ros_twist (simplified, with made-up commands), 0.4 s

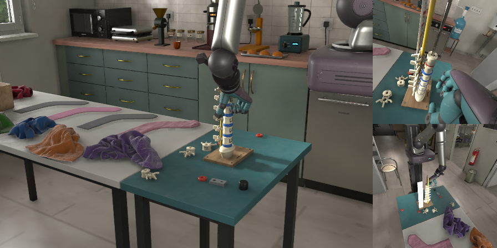R 414 -18 173, 31 -11 -94, -32 -95 0, 21, tips 16 22 106, 17 72 107, 6 44 73, -10 40 65, -21 39 59. Base. Camera -64 1127 561, 45 -83 -32, -88 -47 -1

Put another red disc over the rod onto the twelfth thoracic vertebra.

twist: {linear: {x: 0.038, y: 0.158, z: -0.176}, angular: {x: -0.01, y: -0.05, z: 0.29}}
gripper: {position: 0.022}
thumb: {thumb_x: 0.001, thumb_y: -0.001, thumb_z: 0.001}
index: {index_x: -0.003, index_y: 0.004, index_z: 0.002}
middle: {middle_x: 0.000, middle_y: 0.000, middle_z: 0.000}
ring: {ring_x: 0.000, ring_y: 0.000, ring_z: 0.000}
little: {little_x: 0.000, little_y: 0.000, little_z: 0.000}
cmd_vel: {linear: {x: 0.000, y: 0.000}, angular: {z: 0.000}}
